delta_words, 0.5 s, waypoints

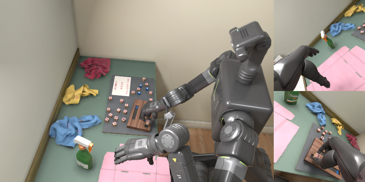R 132 942 742, 0 100 0, -98 0 22, 5, tips 15 33 124, 16 60 126, 7 45 62, -10 43 56, -22 42 51. L 52 738 411, 0 100 0, 98 0 -22, 96, tips 15 12 123, 21 -106 124, 4 -106 125, -13 -107 122, -28 -104 102. Base. Camera 1014, 6 70 71, 100 -8 0

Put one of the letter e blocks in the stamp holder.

R left 1 down 2 tipright 1 close 5t502513496i502487496m500500500r500499500l501499500 L right 0 tipaway 0 B500500500
